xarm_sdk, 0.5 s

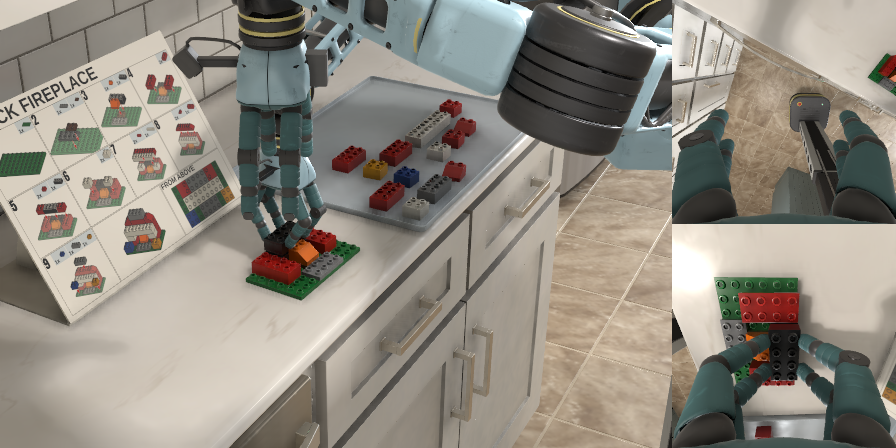R 512 -145 964, 1 -1 -100, 90 -44 1, 25, tips 19 -20 130, 19 21 131, -19 20 131, -19 -20 131. L 453 291 1273, 0 0 -100, 0 -100 0, 112, tips 19 66 131, 19 -66 131, -19 -66 131, -19 66 131. Base. Camera 315 1206 1726, 8 -87 -48, -100 -8 -1
right.set_servo_cartesian([512.2, -145.2, 964.1, 179.2, 0.0, 63.7])
right.set_gripper_position(188)
right.move_thumb(19.0, -20.0, 130.0)
right.move_index(18.6, 21.0, 130.6)
right.move_middle(-18.6, 20.4, 130.9)
right.move_ring(-18.6, -20.5, 130.8)
left.set_servo_cartesian([452.8, 291.3, 1273.5, 179.9, 0.1, 0.1])
left.set_gripper_position(850)
left.move_thumb(18.6, 66.1, 131.0)
left.move_index(18.6, -66.1, 131.0)
left.move_middle(-18.6, -66.1, 131.0)
left.move_ring(-18.6, 66.1, 131.0)
base.move(0.0, 0.0, 0.0)

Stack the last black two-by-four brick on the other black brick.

right.set_servo_cartesian([512.1, -144.9, 950.7, 179.2, 0.0, 63.7])
right.set_gripper_position(74)
right.move_thumb(18.9, 4.3, 119.3)
right.move_index(18.6, -16.6, 109.4)
right.move_middle(-18.6, -18.3, 108.0)
right.move_ring(-18.6, 17.6, 109.0)
left.set_servo_cartesian([451.7, 291.1, 1274.0, 179.9, 0.2, 0.1])
base.move(0.0, -0.1, 0.0)
